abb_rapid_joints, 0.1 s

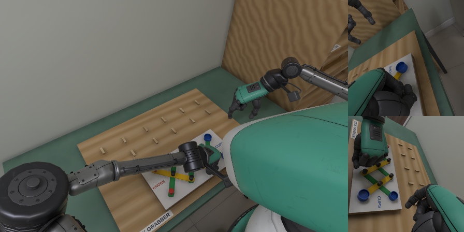R joints 134 102 -112 130 108 -69 -27, 384 -290 950, 0 0 -100, 58 81 0, 39, tips 15 9 124, 15 84 126, 7 43 74, -10 40 66, -21 39 60. L joints 117 24 -114 127 67 -36 40, 324 -95 850, 0 1 -100, -25 97 1, 0, tips 35 -65 102, 21 -42 63, 5 -40 64, -10 -37 58, -22 -37 55. Torso joints 191. Base. Camera 109 220 1502, 54 -41 -73, -59 -81 2
T_ROB_R: MoveAbsJ [134.1,102.4,-112.4,129.7,107.6,-68.8,-27.0], vmax, fine, tool0;
T_ROB_R: g_MoveTo 39.4;
T_ROB_R: Set_thumb [15.3,9.3,124.0];
T_ROB_R: Set_index [15.1,83.9,125.7];
T_ROB_R: Set_middle [6.6,43.4,74.2];
T_ROB_R: Set_ring [-10.0,39.9,65.8];
T_ROB_R: Set_little [-21.1,39.4,59.6];
T_ROB_L: MoveAbsJ [116.8,23.9,-113.6,127.1,67.1,-36.2,40.1], vmax, fine, tool0;
T_ROB_L: g_MoveTo 0.0;
T_ROB_L: Set_thumb [34.6,-64.7,101.8];
T_ROB_L: Set_index [20.6,-41.9,63.3];
T_ROB_L: Set_middle [5.1,-40.5,63.6];
T_ROB_L: Set_ring [-10.0,-37.5,58.3];
T_ROB_L: Set_little [-22.2,-37.3,54.8];
Set_torso [191.5];
Set_base [0.0,0.0,0.0];

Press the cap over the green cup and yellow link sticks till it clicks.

T_ROB_R: MoveAbsJ [134.2,102.4,-112.4,129.6,107.7,-68.8,-27.0], vmax, fine, tool0;
T_ROB_R: g_MoveTo 39.8;
T_ROB_R: Set_thumb [15.3,9.2,124.0];
T_ROB_R: Set_index [15.4,83.6,125.7];
T_ROB_R: Set_middle [6.6,43.4,74.3];
T_ROB_R: Set_ring [-10.1,39.9,65.9];
T_ROB_R: Set_little [-21.6,39.3,58.9];
T_ROB_L: MoveAbsJ [116.3,23.3,-113.5,126.8,65.8,-36.4,40.8], vmax, fine, tool0;
T_ROB_L: Set_thumb [34.6,-65.0,101.6];
T_ROB_L: Set_index [20.6,-41.8,63.3];
T_ROB_L: Set_middle [5.2,-40.5,64.0];
T_ROB_L: Set_ring [-10.0,-37.8,58.4];
T_ROB_L: Set_little [-21.6,-37.5,54.8];
Set_base [0.1,-0.1,0.0];
